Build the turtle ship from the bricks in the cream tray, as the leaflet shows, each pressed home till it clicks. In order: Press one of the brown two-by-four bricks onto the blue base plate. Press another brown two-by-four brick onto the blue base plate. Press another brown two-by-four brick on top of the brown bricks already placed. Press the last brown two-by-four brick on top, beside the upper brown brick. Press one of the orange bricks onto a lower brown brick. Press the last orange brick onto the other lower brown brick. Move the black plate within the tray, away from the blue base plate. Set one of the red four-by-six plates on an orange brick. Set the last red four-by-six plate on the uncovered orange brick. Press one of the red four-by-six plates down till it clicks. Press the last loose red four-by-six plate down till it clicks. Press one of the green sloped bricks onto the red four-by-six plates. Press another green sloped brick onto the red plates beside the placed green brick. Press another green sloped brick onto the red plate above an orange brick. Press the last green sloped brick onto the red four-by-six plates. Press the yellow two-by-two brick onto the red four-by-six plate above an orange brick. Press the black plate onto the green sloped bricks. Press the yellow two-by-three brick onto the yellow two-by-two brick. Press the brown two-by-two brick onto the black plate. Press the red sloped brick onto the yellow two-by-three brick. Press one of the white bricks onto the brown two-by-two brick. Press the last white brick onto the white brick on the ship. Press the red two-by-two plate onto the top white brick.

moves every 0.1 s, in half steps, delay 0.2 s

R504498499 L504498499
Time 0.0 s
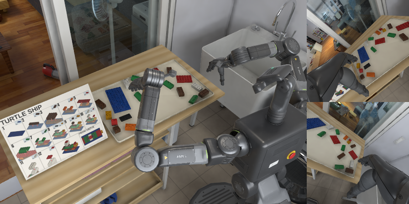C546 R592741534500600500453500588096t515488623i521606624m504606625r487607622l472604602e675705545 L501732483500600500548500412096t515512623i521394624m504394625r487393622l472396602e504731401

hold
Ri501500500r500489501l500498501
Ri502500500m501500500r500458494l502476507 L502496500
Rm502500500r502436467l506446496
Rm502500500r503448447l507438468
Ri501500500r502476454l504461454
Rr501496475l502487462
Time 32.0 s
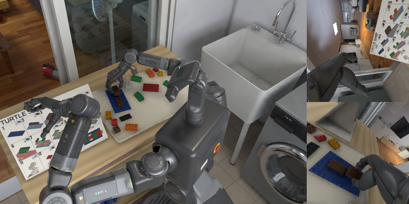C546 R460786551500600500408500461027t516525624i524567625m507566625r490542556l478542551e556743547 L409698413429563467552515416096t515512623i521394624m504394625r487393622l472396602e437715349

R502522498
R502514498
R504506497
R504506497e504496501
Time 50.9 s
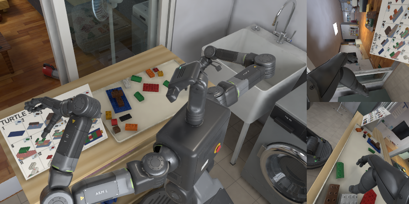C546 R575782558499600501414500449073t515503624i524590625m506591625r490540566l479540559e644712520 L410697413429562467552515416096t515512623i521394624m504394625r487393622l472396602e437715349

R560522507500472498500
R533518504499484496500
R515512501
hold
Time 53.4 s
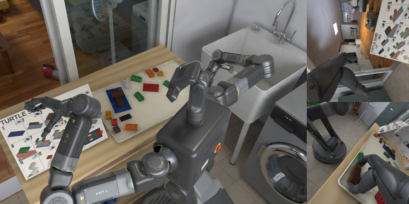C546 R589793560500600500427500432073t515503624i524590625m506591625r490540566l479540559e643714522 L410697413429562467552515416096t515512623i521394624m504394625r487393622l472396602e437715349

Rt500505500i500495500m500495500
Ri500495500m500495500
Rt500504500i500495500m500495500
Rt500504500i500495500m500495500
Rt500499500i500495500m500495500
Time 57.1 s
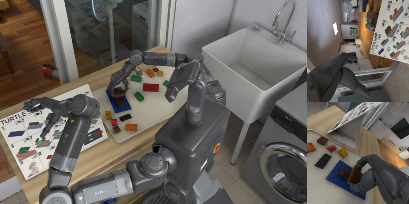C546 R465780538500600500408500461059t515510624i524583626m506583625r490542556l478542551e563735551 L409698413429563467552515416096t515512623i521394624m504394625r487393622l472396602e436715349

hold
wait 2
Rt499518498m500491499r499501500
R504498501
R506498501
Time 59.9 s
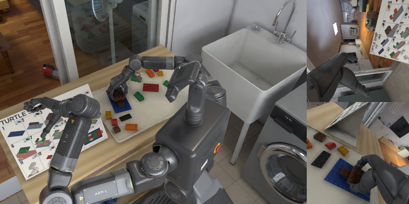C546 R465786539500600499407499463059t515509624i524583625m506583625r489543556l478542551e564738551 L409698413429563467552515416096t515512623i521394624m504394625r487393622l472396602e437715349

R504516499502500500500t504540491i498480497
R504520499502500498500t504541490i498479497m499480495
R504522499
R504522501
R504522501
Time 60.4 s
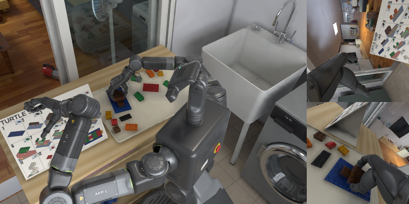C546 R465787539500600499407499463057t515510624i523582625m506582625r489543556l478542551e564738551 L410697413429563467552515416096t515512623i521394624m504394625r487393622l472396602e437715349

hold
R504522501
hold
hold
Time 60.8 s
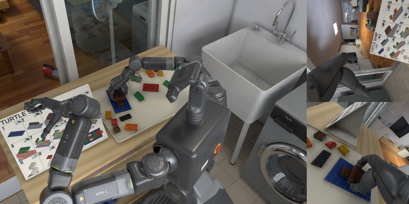C546 R465788539500600499407499463058t515510624i524582625m507582625r489543556l478542551e564738550 L410697413429563467552515416096t515512623i521394624m504394625r487393622l472396602e437715349

R504518501t503535493i499482498m500483497
R504512501t502531494i499485498m500485497
R504508501t502527496i499486499m500486498
R504504499498500500500t502525497i499487499m499487498
R504502499t502524497i499488499m499488498
R504502499t502523497m499489498
R504500499t502522498i499489499
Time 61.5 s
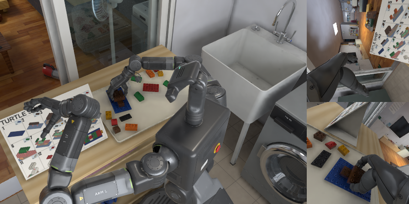C546 R465787539499600499407499463058t515509624i524582625m506583625r489543556l478542551e564738551 L409698413429563467552515416096t515512623i521394624m504394625r487393622l472396602e437715349

Rt502521498
hold
Rt502521498i499490499m500490498
Rt502520498
R502498500t501515499i500492500m500492499
Rt500505500i500497500m500497500
R502496502t500499500i500501500m500501500
Rt500499500i500501500m500501500
R502494502t500499500i500502500m500502500
R502486500t500498500i500502500m500502500
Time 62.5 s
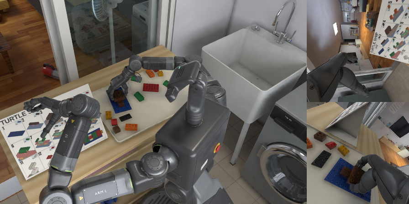C546 R465787539500600499407499463062t515507624i524584626m506584625r489543556l478542551e564738551 L409698413429563467552515416096t515512623i521394624m504394625r487393622l472396602e437715349

R502476500t500495500i500506500m500506500r500499501l500499501
R507462505500504500500t500494500i500507500m500507500r500498504l500500503
R513454514500510500500t500496500r500499503l501498505
R529456535500524500500r500499507l501499503
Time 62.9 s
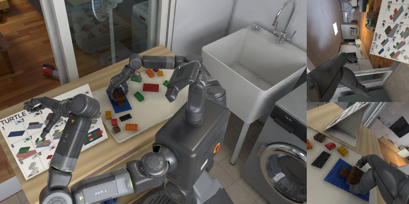C546 R465783539500600498407499464072t514503624i524589626m506589626r490542557l478541552e565737551 L409698413429563467552515416096t515512623i521394624m504394625r487393622l472396602e437715349

R544464557500538500500l501498505
R560476578502552500500
R569484591502560500500r500500502
R575494602500566500500r500500502e578480501
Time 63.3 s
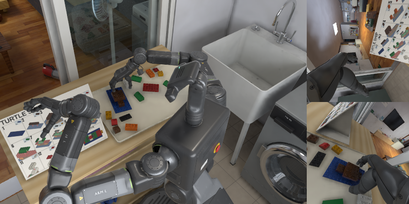C546 R472777549500600499401499485076t514501624i524592626m506592625r490541564l479539558e574733553 L409698413429563467552515416096t515512623i521394624m504394625r487393622l472396602e437715349

R580500609500570500500l500500501
R581506611500574500500
R580512609500574500500
R581518611500574498500
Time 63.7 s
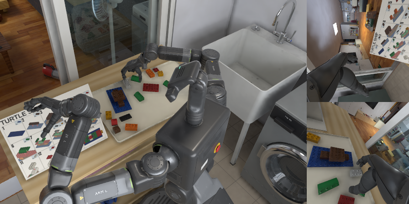C546 R488777572499600499407499537076t514501624i524592626m506592625r490541566l478539559e588730553 L409697413429562467552515416096t515512623i521394624m504394625r487393622l472396602e437715349

R580522609502572498500
R572526600502566498500
R564528587502558500500e512498498
R549528566500546500500
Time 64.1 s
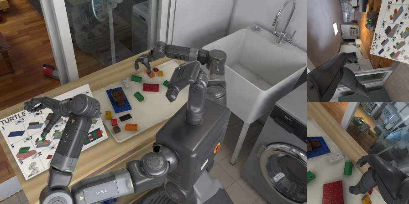C546 R501781591500600499429500571076t514501624i524592626m506592625r490541566l478539560e595730551 L410697413429562467552515416096t515512623i521394624m504394625r487393622l472396602e437715349

R536528548500534500500
R519522525500518500500
R510516510502508498500
R502506502
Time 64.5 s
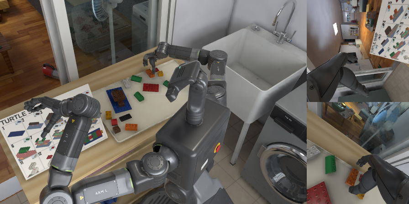C546 R509786601499600499449500586076t514501624i524592626m506592625r490541566l478539560e595731551 L410697413429562467552515416096t515512623i521394624m504394625r487393622l472396602e437715349

hold
R500498498
hold
hold
hold
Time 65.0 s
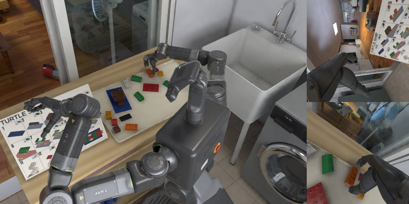C546 R509788602500600500449500586076t514501624i524592626m506592625r490541566l478539560e595731551 L410697413429562467552515416096t515512623i521394624m504394625r487393622l472396602e437715349

hold
R500498498
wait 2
R499512496
R499526496500500502500
R499532496
R502524498
R500512498
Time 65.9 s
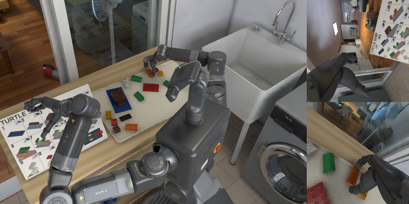C546 R509792601500600500449500586076t514501624i524592626m506592625r490541566l478539560e594733551 L410697413429562467552515416096t515512623i521394624m504394625r487393622l472396602e437715349

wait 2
R502498500
hold
Rt501505500i500496500m500495500
hold
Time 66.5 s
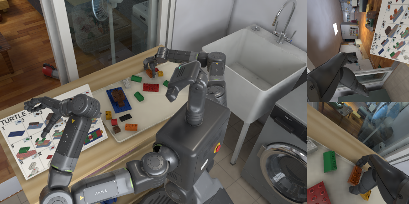C546 R509794601500600500449500586076t514501624i524592626m506592625r490541566l478539560e594733551 L410697413429562467552515416096t515512623i521394624m504394625r487393622l472396602e437715349

Ri500496500m500495500
Rt500505500i500496500m500500499
Rt500505500i500496500
Ri500496500
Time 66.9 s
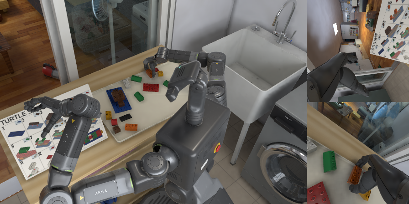C546 R509794601500600500449500586067t515506624i524587626m506589625r490541566l478539560e594733551 L409697413429562467552515416096t515512623i521394624m504394625r487393622l472396602e437715349

Rt500504500i500496500
Rt500505500i500498500m500497501r500500499
Rt501512499i499495499m500494500r500500497l501500497
Rt501517499i499492500m500491500
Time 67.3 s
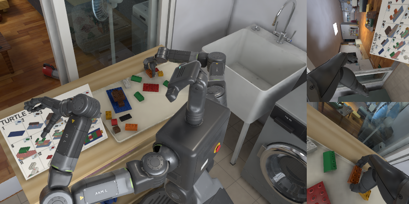C546 R509794601500600500449500586063t515509624i524585626m506589625r490541566l478539560e594733551 L410697413429562467552515416096t515512623i521394624m504394625r487393622l472396602e437715349

R500492498i499490499r500500497
R500484498t501517498i499487499m500492499r500500497l501501497
R495470493500496500500t501517498m500492499
R487458484500488500500r500500497
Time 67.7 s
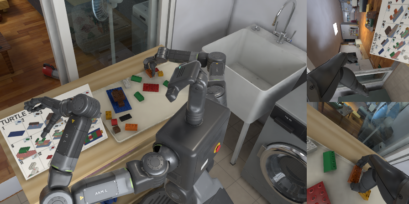C546 R509793601500600500449500586059t515511624i523585625m506586625r490540562l479539556e594733551 L410697413429562467552515416096t515512623i521394624m504394625r487393622l472396602e437715349

R470450471500476500500i499489500r500501497l500500498
R455450456500462500500
R437456439500448500500r500501497l500500498
R423462427500436500500
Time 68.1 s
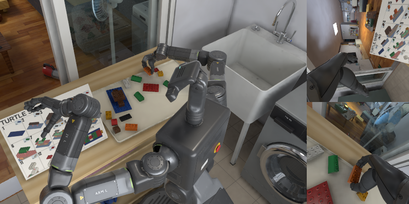C546 R502784595500600500435500576059t515511624i523585626m506585625r490541559l479540553e594731551 L410697413429562467552515416096t515512623i521394624m504394625r487393622l472396602e437715349

R411470418500428500500e455492509
R403474411500422500500r500501498l500501499
R403480409500420500500
R402486407500418500500
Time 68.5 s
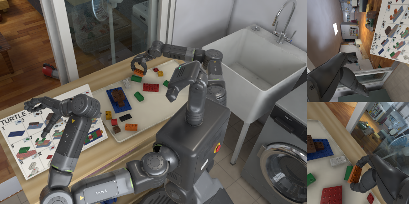C546 R488779581500600500410500543059t515511624i523585626m506585625r490542557l479540552e586730553 L410698413429562467552515416096t515512623i521394624m504394625r487393622l472396602e436715349

R403492409500420502500
R405498411500420502500
R418502422500430502500
R435508437500444500500
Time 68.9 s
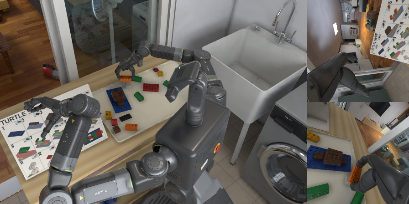C546 R467777562500600500401500485059t515511624i523585626m506585625r490542556l478541551e569733552 L409698413429562467552515416096t515512623i521394624m504394625r487393622l472396602e436715349

R457512457500462500500
R477512474500478502500
R492508489
hold
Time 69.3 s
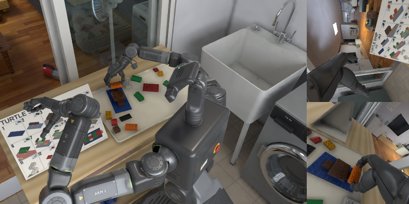C546 R459779554500600500407500463059t515511624i523585626m506585625r490542556l478541551e556736549 L409698413429563467552515416096t515512623i521394624m504394625r487393622l472396602e436715349

R502500500500500500500
hold
hold
hold
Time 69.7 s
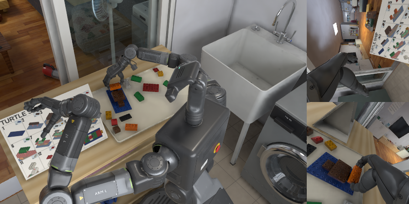C546 R459780554500600500408500462059t515511624i523585626m506585625r490542556l478541551e555736549 L409697413429562467552515416096t515512623i521394624m504394625r487393622l472396602e437715349

hold
R504498501
hold
R504498501
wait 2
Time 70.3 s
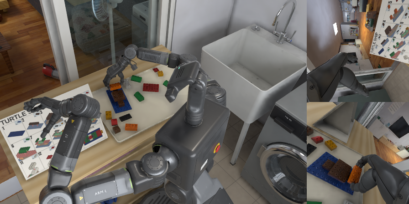C546 R459780554500600500407500462059t515511624i523585626m506585625r490542556l478541551e556736549 L409698413429563467552515416096t515512623i521394624m504394625r487393622l472396602e436715349

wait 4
R504510499t502518498r500501500l500501500e502500500
R506522497500502500500e506502501
R506526499
R504522497500502500500
R504512497
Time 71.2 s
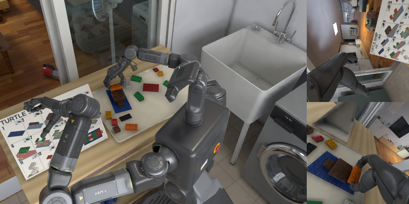C546 R460783554500600500407500463059t515511624i523585626m506585625r490543556l478542551e557737549 L409698413429563467552515416096t515512623i521394624m504394625r487393622l472396602e437715349

R503508495
R504504497
R504504499
R502502500
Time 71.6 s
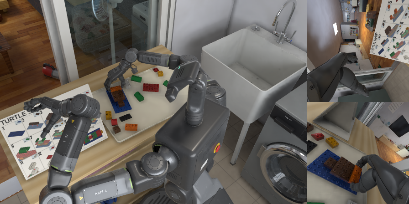C546 R460786553500600500407500463059t515511624i523585626m506585625r490543556l478542551e557738549 L409698413429563467552515416096t515512623i521394624m504394625r487393622l472396602e437715349

hold
R502500500
hold
hold
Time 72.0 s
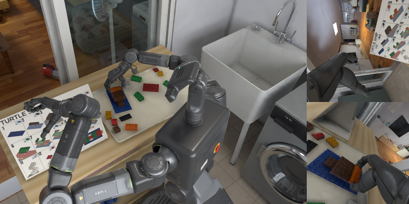C546 R460786553500600500407500463059t515511624i523585626m506585625r490543556l478542551e557738549 L409698413429563467552515416096t515512623i521394624m504394625r487393622l472396602e437715349

R502504500t503528495i499484498m499488498
R504508499t504538490i499478497m499483496
R504514499t504539490m499482496
R504518501502500498500t504540489i499477497
R504522501
R504524501
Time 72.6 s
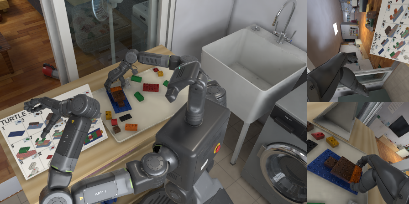C546 R460787553500600500407500463057t515512624i524584625m506584625r490543556l478542551e557738549 L409697413429563467552515416096t515512623i521394624m504394625r487393622l472396602e436715349

hold
hold
hold
Rt503537491i498480497m500484497
